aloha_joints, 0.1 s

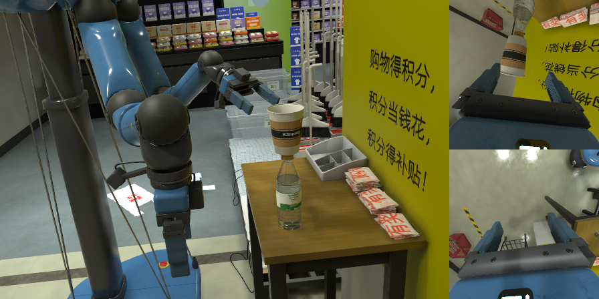R joints 70 51 56 0 -107 -70, 287 -800 213, 0 0 -100, 0 100 0, 94. L joints -52 25 99 0 -60 2, 496 -314 318, 56 -70 -44, 77 63 -3, 94. Torso joints 665. Camera 359 -1382 596, 2 94 -35, 99 -6 -9
[-0.906, 0.444, 1.724, -0.006, -1.048, 0.043, 1.00, 1.230, 0.892, 0.973, 0.000, -1.866, -1.230, 1.00, 0.665]

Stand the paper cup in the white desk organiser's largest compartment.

[-0.935, 0.440, 1.710, 0.008, -0.945, 0.003, 1.00, 1.229, 0.893, 0.970, -0.001, -1.864, -1.229, 1.00, 0.665]
